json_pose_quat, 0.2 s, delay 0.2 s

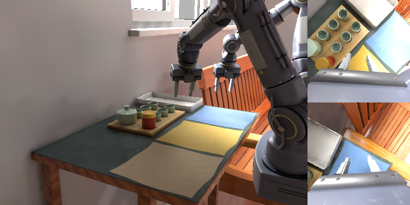R 402 -320 104, 16 -24 -96, -84 -54 -1, 55. L 481 -28 137, 23 -29 -93, -78 -62 0, 48. Base. Camera 31 1024 411, 47 -84 -27, -87 -49 0
{"right": {"position": [0.402, -0.320, 0.104], "rotation": [0.067, 0.868, -0.475, 0.128], "gripper": 0.055}, "left": {"position": [0.481, -0.028, 0.137], "rotation": [0.083, 0.885, -0.425, 0.171], "gripper": 0.048}, "base": [0.000, 0.000, 0.000]}

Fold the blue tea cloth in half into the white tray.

{"right": {"position": [0.391, -0.322, 0.080], "rotation": [0.085, 0.808, -0.570, 0.123]}, "left": {"position": [0.431, -0.071, 0.117], "rotation": [0.113, 0.819, -0.538, 0.165], "gripper": 0.051}}
